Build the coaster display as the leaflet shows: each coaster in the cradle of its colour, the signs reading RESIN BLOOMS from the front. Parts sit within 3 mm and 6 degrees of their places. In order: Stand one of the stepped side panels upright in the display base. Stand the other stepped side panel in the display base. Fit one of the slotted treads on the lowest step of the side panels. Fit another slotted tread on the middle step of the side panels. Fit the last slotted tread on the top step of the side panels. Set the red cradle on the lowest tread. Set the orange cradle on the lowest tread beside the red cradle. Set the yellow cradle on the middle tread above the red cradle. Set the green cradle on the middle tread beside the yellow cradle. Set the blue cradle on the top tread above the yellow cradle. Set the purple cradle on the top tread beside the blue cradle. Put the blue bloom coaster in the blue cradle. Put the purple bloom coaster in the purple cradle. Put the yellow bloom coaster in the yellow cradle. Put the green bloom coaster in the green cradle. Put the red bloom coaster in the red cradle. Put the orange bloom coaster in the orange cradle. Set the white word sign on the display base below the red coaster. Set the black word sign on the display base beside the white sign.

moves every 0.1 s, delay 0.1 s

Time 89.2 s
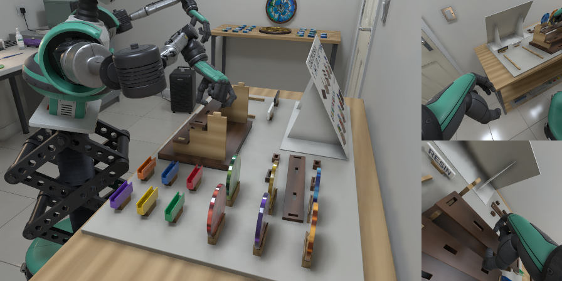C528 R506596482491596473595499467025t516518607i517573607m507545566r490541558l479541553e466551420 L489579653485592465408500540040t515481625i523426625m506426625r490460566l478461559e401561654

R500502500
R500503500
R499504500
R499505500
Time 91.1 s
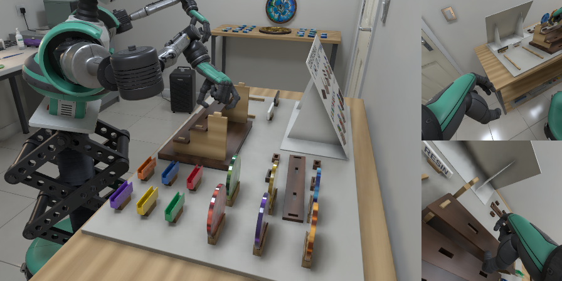C528 R509595479491596473595500468034t515512610i516579608m507544567r490541559l478540554e464551419 L489579653485592465408500540040t515481625i523426625m506426625r490460566l478461559e401561654

R543506458506500506500t498505498
R543518459506499506500t496507497r500499501l501500501
R534525468505499504500t498504498m500500501r500499501e491505493
R521524479503499502500t500501500m500500502r500500502l500500502
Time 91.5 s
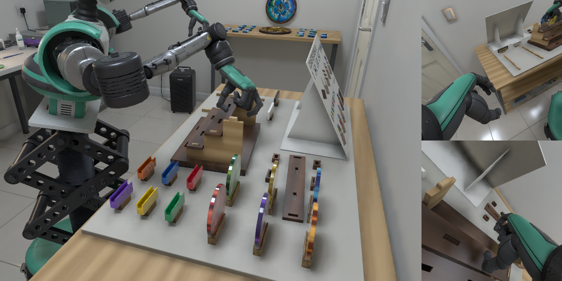C528 R524596464483597481594511468033t516514609i515579609m507544571r490541562l478540556e458554413 L489579653485592465408500540040t515481625i523426625m506426625r490460566l478461559e401561654

R509515490t500499501r500500502l500500502
R502507497m500500502r500500502
R500503500500500500500
Rt501498500l501499501
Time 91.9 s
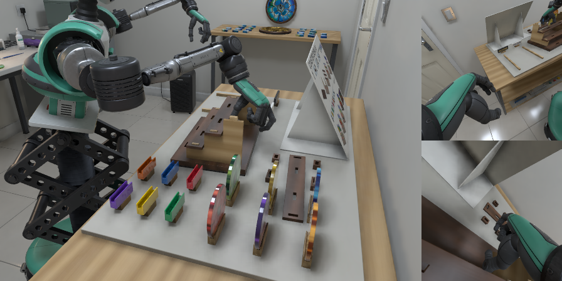C528 R530602459481597484594513469031t515515609i515579609m507544573r490541565l478540558e456555412 L489579653485592465408500540040t515481625i523426625m506426625r490460566l478461559e401561654

hold
Rr500500501
R498495501e499501500 L499494500e500499499
R498487501500500499500e498499500 L498486500500500499500e501494499
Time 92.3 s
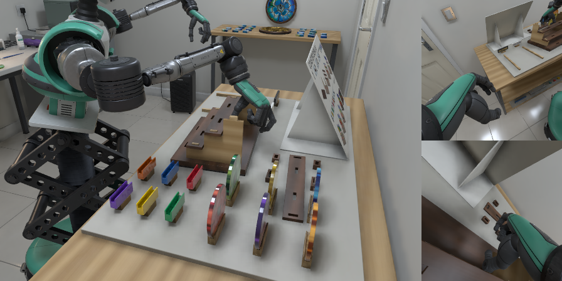C528 R530602459480597484594514469032t515515609i515579609m507543574r490541565l479539559e456555412 L489579653485592465408500540040t515481625i523426625m506426625r490460566l478461559e401561654

R498478500e497493501 L498478499e502488497
R499473500500500499500e497488502 L498473499e504484496
R499469500e497485503 L499470500e507482495
R500473500t500501500e498484503 L500473500e506482495
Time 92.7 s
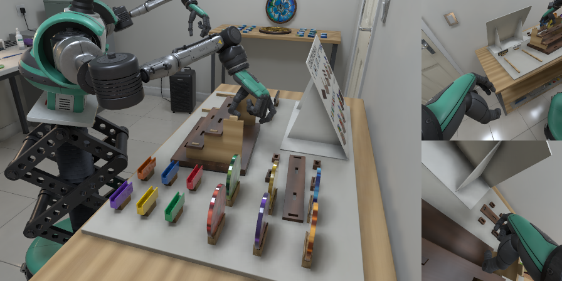C528 R529594459481597484594513469033t516513609i515579609m507543574r490541566l479539559e456552413 L488570652486593465409501540040t515481625i523426625m506426625r490460566l478461559e402557653

R500477500l500500501e498484503 L501477500e505483496
R501481500e498486503 L501481500e504485496
R500482500e498487503 L500481500e504485496
R500481501e498487503 L500481499e504484495
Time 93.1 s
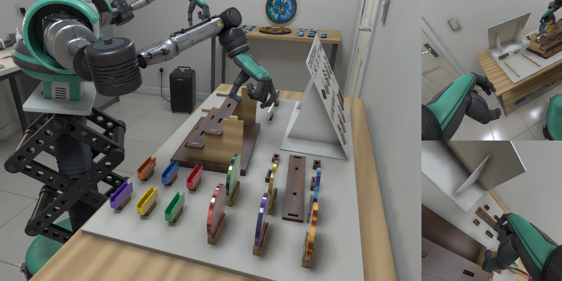C528 R529585459481597484594513469032t516514609i515579609m507543574r490541566l479539559e455546414 L488561652486593465408501540040t515481625i523426625m506426625r490460566l478461559e404550652

R500480500e498486504 L500480500e504483495
R500479500e498486504 L500480500e505483495
R500481500e498488504 L501481500e506484494
R501483500e498490505 L501483500e506485494
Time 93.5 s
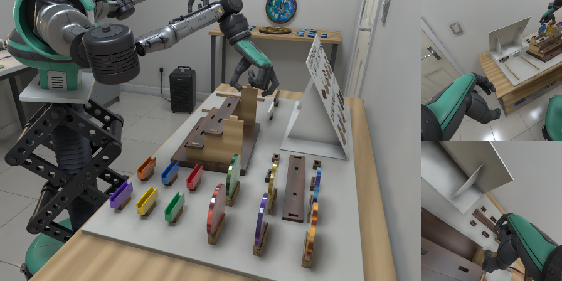C528 R529576459481597484594513469032t516514609i515579609m507543574r490541566l478539560e454540416 L488552652486593465408501540040t515481625i523426625m506426625r490460566l478461559e406543649

R501489500e498493505 L501488500e505487494
Re499501505 L501495500500500501500e505495495
R500500500500500501500 Le504501497
R500501500
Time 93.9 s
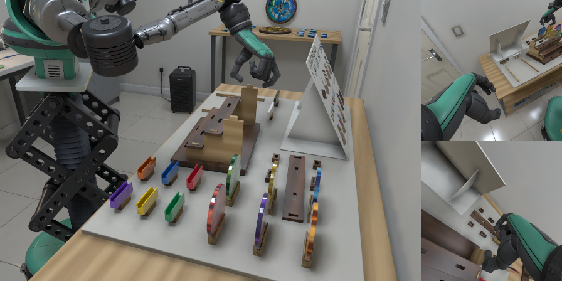C528 R529571459481597484594513469032t516514609i515579609m507543574r490541566l478539560e453538418 L489547653485592465408501540040t515481625i523426625m506426625r490460566l478461559e408538647

hold
L500498500
hold
Rt500498503i500503504m499500503
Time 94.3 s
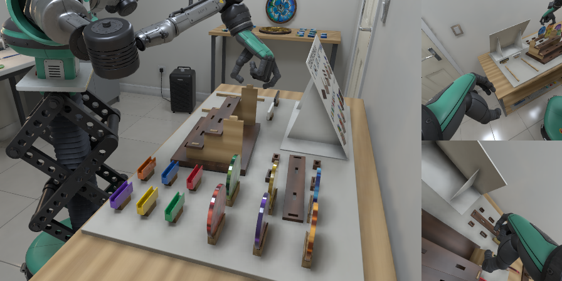C528 R530572459480597484594514469032t516514609i515579609m507543574r490541566l478539560e454539418 L489548653485592465408500540040t515481625i523426625m506426625r490460566l478461559e409539647

Rt501492511i502511512m499503520
Rt502484514i502520514m498524542
Rt499478511i507519510m500547545
Rt499482504i506513503m501558530
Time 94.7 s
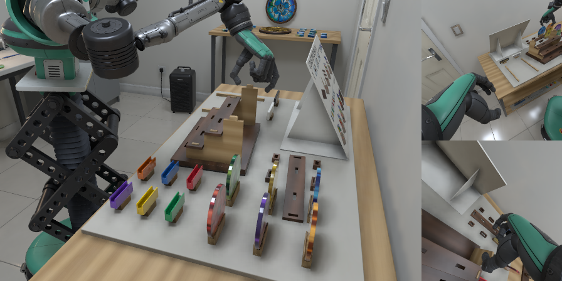C528 R530571459480597484594514469048t517506619i516592621m505547596r490541566l478539560e454539418 L489547653485592465408500540040t515481625i523426625m506426625r490460566l478461559e409539647

Rt499490500i506505500m502537510
Rt499496499i503503500m501521501
hold
Ri500501500
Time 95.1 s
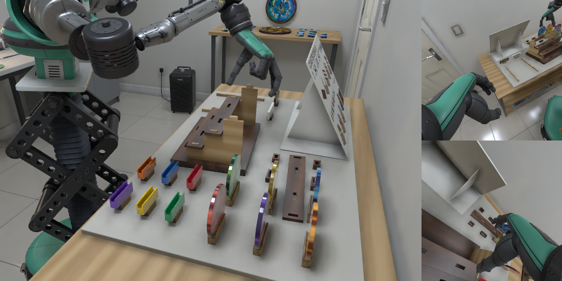C528 R529571459480597484594514469096t515489623i524605624m506601625r490541566l478539560e454539418 L489547653485592465408500540040t515481625i523426625m506426625r490460566l478461559e409539647

hold
Rt500505501i500496501m500499499
R504505496t500511501i500490501m500494499
R511512490t500516501i500486501m500488500
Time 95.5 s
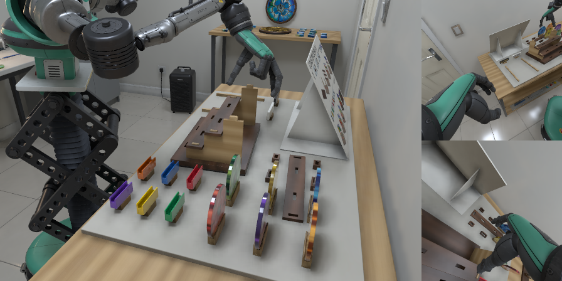C528 R530571459480597484594514469096t515489623i524605624m506606625r490541566l478539560e454539418 L489547653485592465408500540040t515481625i523426625m506426625r490460566l478461559e409539647

R517521484501499501500t500513500i500488500m500487500
R521527480503499503500t500512500i500489500m500487501
R523532478504499504500t500513500i500488500m500488500
R524533478504499504500t500508500i500488500m500488500
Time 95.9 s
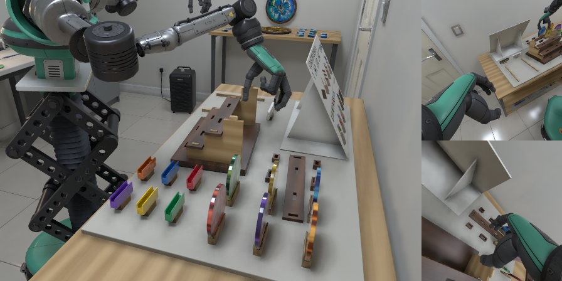C528 R537581452477596486594518471066t515507624i524587625m506590625r490541566l478539560e454540418 L489547653485592465408500540040t515481625i523426625m506426625r490460566l478461559e409539647

R524533478504499504500t500506500i500495500m500490500
R524533478504499504500t500503500i500496500m500495500
R522534479504499503500t500501500i500499500m501500500
R521534480503499502500t501505500i500495500m500499500r500500499l500500498
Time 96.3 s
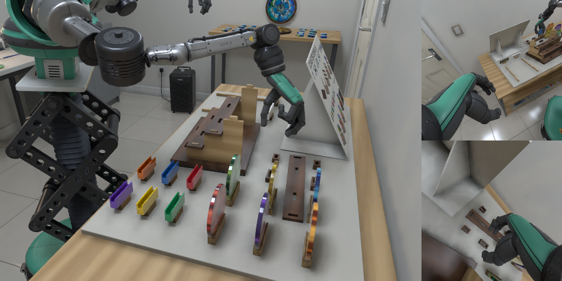C528 R545593444472596491593525473049t515515624i524579625m506579625r490541566l478539560e457544423 L489547653485592465408500540040t515481625i523426625m506426625r490460566l478461559e409539647

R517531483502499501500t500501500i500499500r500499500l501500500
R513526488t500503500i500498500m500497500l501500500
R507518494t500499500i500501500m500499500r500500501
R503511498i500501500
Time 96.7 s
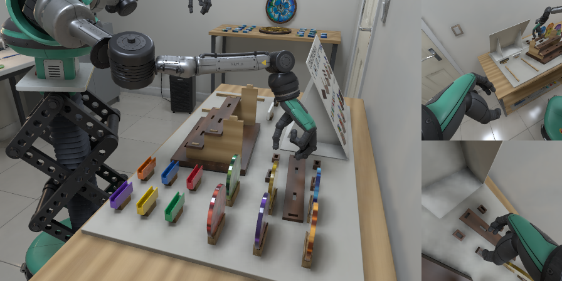C528 R552607437469595494593528475044t515518624i524576626m506577625r490540566l479539559e461547429 L489547653485592465408500540040t515481625i523426625m506426625r490460566l478461559e409539647

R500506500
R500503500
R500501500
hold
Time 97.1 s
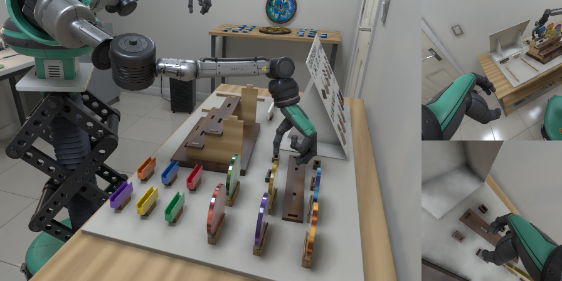C528 R552609437470595494593528475045t515517624i524577626m506577625r490540566l479539560e461549430 L489547653485592465408500540040t515481625i523426625m506426625r490460566l478461559e409539647

hold
hold
R499493491498501496500
R498486482496500493500
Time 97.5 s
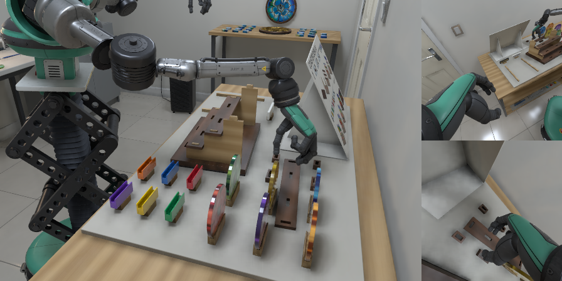C528 R553609437470595494593527475045t515517624i524577626m506577625r490540566l479539560e461549430 L489547653485592465408500540040t515481625i523426625m506426625r490460566l478461559e409539647

R496483478496500491500
R497486480496500492500
R498492487497500495500
hold
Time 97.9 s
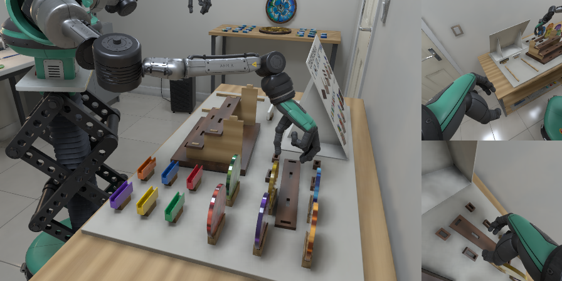C528 R552603428481597487595515473045t515517624i524577626m506577625r490540566l479539560e455547422 L489547652485592465408500540040t515481625i523426625m506426625r490460566l478461559e409539647

hold
hold
R500499500
Rt500497501i499505501m500496498
Rt500488501i497513501m499480487
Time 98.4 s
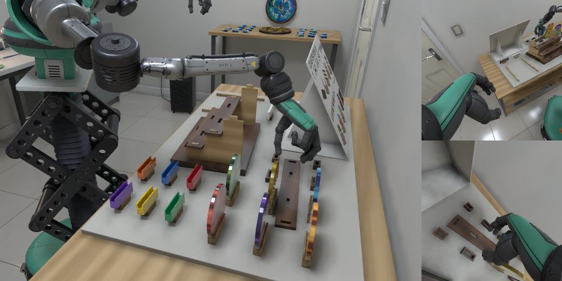C528 R552603428482597487595514473045t515517624i524577626m506577625r490540566l479539560e454547421 L489547653485592465408500540040t515481625i523426625m506426625r490460566l478461559e409539647

Rt500482501i496522500m499472472
Rt501480499i495522498m500472458
Rt500482498i494513498m501486464
Rt500488498i496507498m501495478
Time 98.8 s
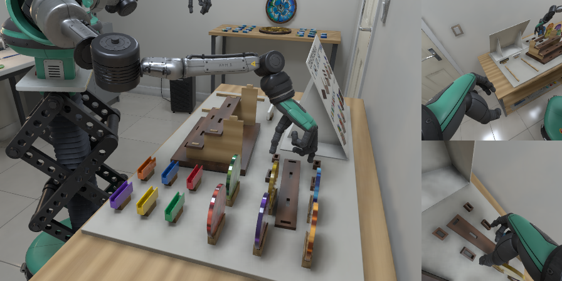C528 R552603427482597487595514473056t515503626i520595627m504553605r490540566l479539560e454547421 L489547653485592465408500540040t515481625i523426625m506426625r490460566l478461559e409539647

hold
Ri499502499m500500497
hold
hold
R500502496500500499500t500508501i500497501
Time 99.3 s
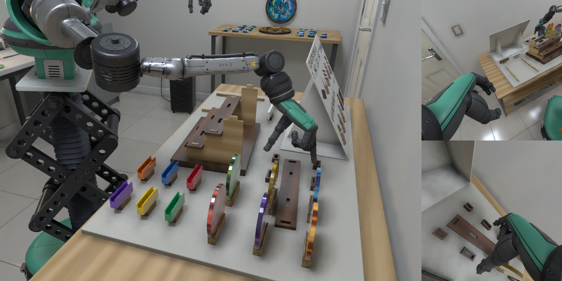C528 R552603427482597487595514473070t515488623i515603624m506544575r490540566l479539560e454547421 L489547653485592465408500540040t515481625i523426625m506426625r490460566l478461559e409539647

R499504492499500498500t500514501i500491501
R498507489498500496500t500515500i500488501
R498511488498500495500t500512494
R498514488497500494500t500511487
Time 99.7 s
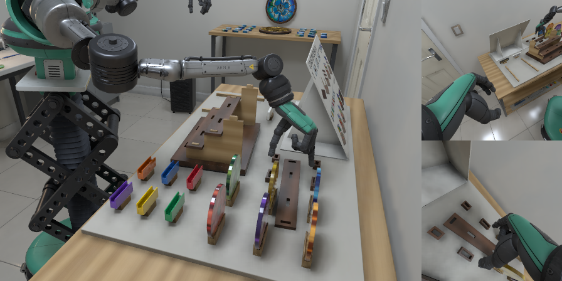C528 R552605425485598485596511473053t515501624i515594627m506544574r490540566l479539560e453547420 L489547653485592465408500540040t515481625i523426625m506426625r490460566l478461559e409539647

R498515488497500493500t500509486i500495491
R499515490497500494500t500503494i500491486e493500494
R499514491t500503496i500492489
R500512495t499501498i500499495
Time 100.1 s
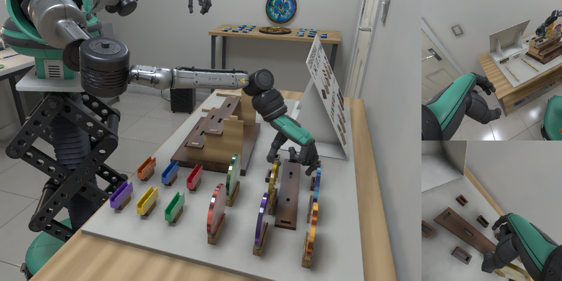C528 R551611420493598481596502473036t516513611i515583619m506544574r490540566l479539560e449548417 L489547653485592465408500540040t515481625i523426625m506426625r490460566l478461559e409539647

R500511497500500499500t498502497i500499495
R500509499t500500499i500499496
R499508500
R500505500
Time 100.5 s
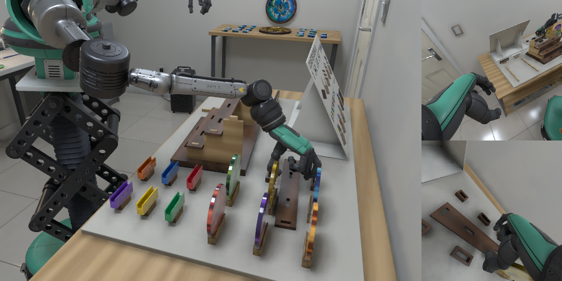C528 R551615418494598481596500473033t514514609i515580610m506544574r490540566l479539560e449549417 L489547653485592465408500540040t515481625i523426625m506426625r490460566l478461559e409539647

hold
R500500500
hold
hold
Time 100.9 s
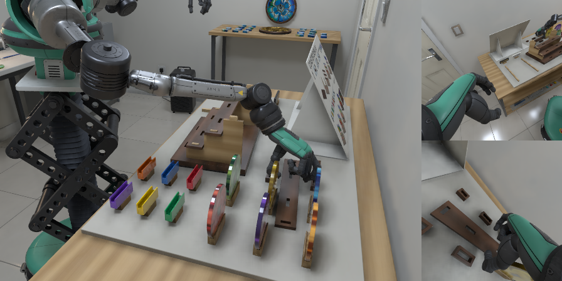C528 R551617418495598481596500473033t515514609i515580610m506544574r490540566l479539560e449549418 L489547653485592465408500540040t515481625i523426625m506426625r490460566l478461559e409539647

hold
R499502499
R499506497499500501500
R499511496
R499514498
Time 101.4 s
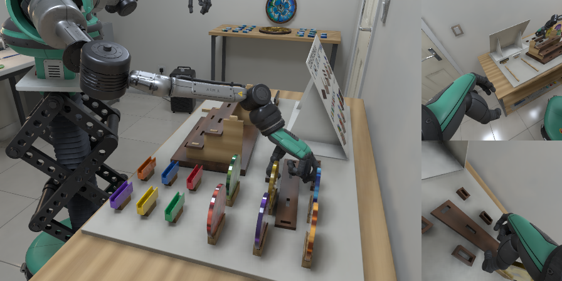C528 R551618418494598480596500473033t515514609i515580610m506544574r490540566l479539560e449550418 L489547653485592465408500540040t515481625i523426625m506426625r490460566l478461559e409539647

R499514498
R499511497
R499506496
hold
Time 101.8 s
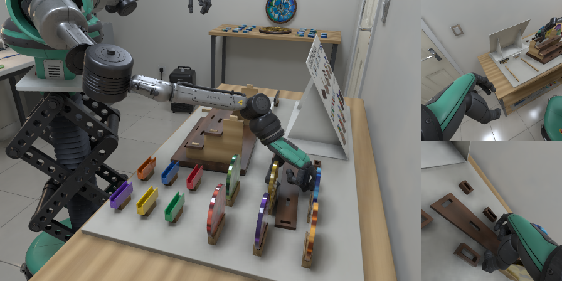C528 R551623417494598480596501473033t515514609i515580610m506544574r490540566l479539560e449552419 L489547653485592465408500540040t515481625i523426625m506426625r490460566l478461559e409539647

hold
hold
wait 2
Rt501505497i501495498
hold
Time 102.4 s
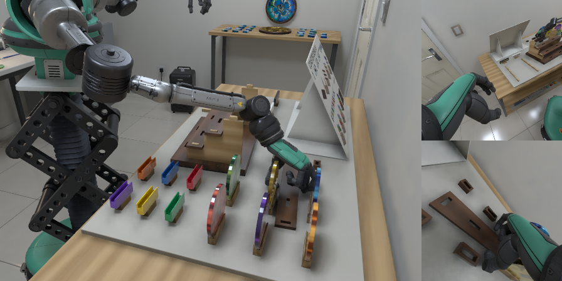C528 R551623416494598480596500473033t515514609i515580609m506544574r490540566l479539560e449552419 L489547653485592465408500540040t515481625i523426625m506426625r490460566l478461559e409539647

hold
Rt501505499i501495500
Rt500501500i500499500
Rt500503499i500497499m500500499r500500498l500500499
Rt500505499i501495498m500500497r500500497l500500497
Rt500506499i501494498
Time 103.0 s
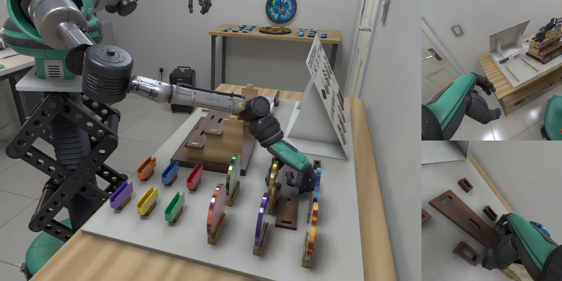C528 R550624416494598480596501473025t516519606i516574607m506544574r490540565l479539559e449552419 L489547653485592465408500540040t515481625i523426625m506426625r490460566l478461559e409539647

R500497500i501493498m500500497r500500497
R500494501t501506499m500500497r500500497l501500498
R500488502m500500497l501501498
R501483504m500500497r500500497l501501498
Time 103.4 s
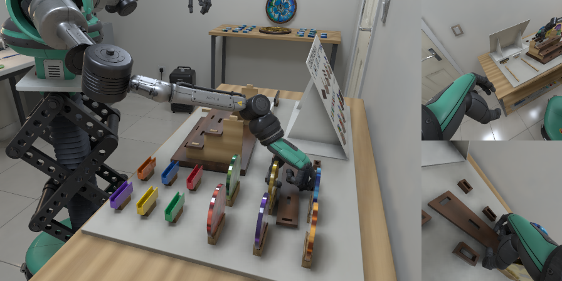C528 R551622416494598480596501473024t517519607i517573607m506544570r490540562l479540556e449552419 L489547653485592465408500540040t515481625i523426625m506426625r490460566l478461559e409539647

R501483504t500507498m500500497l500500498
R501488503m500500497r500500497l500500498
R500493501
Rm500500497r500501498l500501498
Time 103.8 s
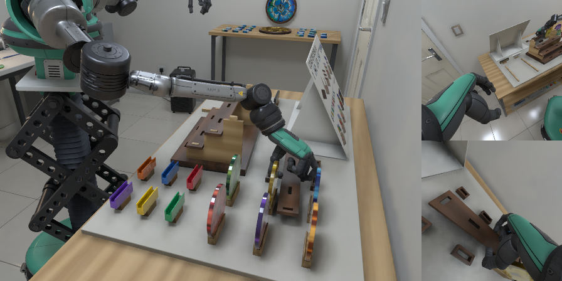C528 R551617418494598480596500473024t517519607i517574607m506544566r490540559l479540553e449550418 L489547653485592465408500540040t515481625i523426625m506426625r490460566l478461559e409539647

R500498500
hold
Rm500501498r499501499l500501499
hold
hold
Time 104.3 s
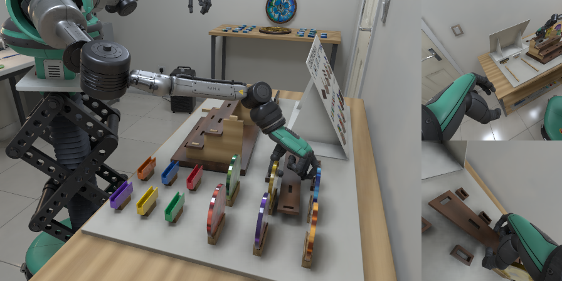C528 R551616418494598480596501473024t517519607i517574607m506544564r490541557l479541552e449549418 L489547653485592465408500540040t515481625i523426625m506426625r490460566l478461559e409539647

R500485500r500501499
R500469501
R500455502
R500450505
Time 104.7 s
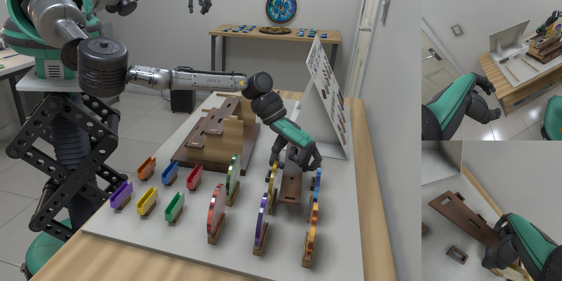C528 R551610418494598480596500473025t517519607i517574607m506545562r490542556l478542551e448548416 L489547652485592465408500540040t515481625i523426625m506426625r490460566l478461559e409539647

R502447509
R504449514
R505458525
R504467537e513494510
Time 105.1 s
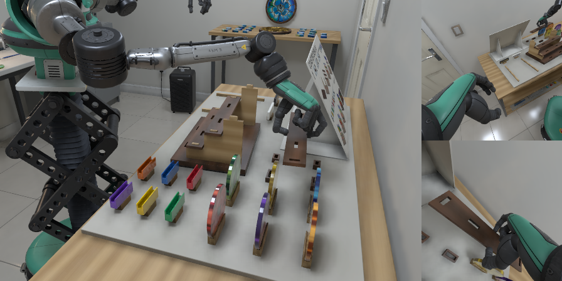C528 R552588422494598480596500473025t517519607i517574607m506545562r490542556l478542551e449542415 L489547652485592465408500540040t515481625i523426625m506426625r490460566l478461559e409539647

R497479545501500500500
R487488548
R476495546501499501500
R470497544
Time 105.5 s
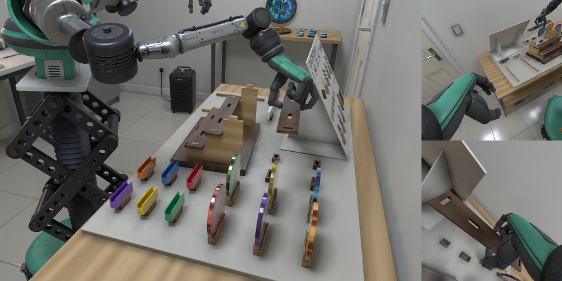C528 R551580438494598481596500473025t517519607i517574607m506545562r490542556l478542551e453541418 L489547653485592465408500540040t515481625i523426625m506426625r490460566l478461559e409539647

R466499541
R464500540
R463501538501500501500e498501499
R464502537e500500500
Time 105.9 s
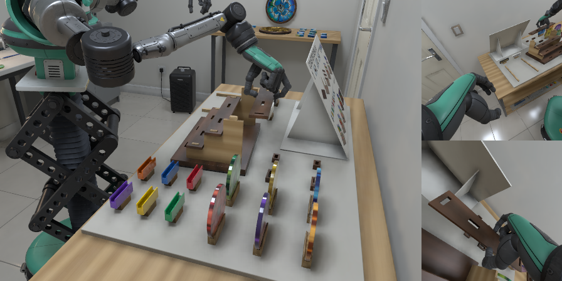C528 R536579458494598481596501474025t517519607i517574607m506545562r490542556l478542551e452543417 L489547653485592465408500540040t515481625i523426625m506426625r490460566l478461559e409539647

R470504531e502503503
R477506524
R487507514
R495508505
